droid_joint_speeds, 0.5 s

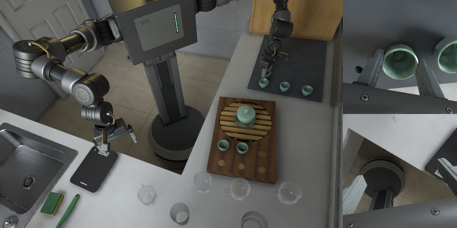R joints 120 38 -124 95 -73 22 143, 550 -343 296, 0 0 -100, 0 -100 0, 110. L joints 86 86 -124 117 -56 -16 -39, 281 526 45, 0 0 -100, 41 -91 0, 47. Torso joints 779. Base. Camera 1067 -204 1010, -62 10 -78, 35 92 -16

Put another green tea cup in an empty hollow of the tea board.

[-0.01, -0.01, 0.00, -0.02, 0.00, 0.00, -0.01, 0.00, 0.18, -0.10, 0.24, 0.03, -0.39, 0.17, 0.32, 0.59, 0.000, 0.000, 0.000, 0.000]
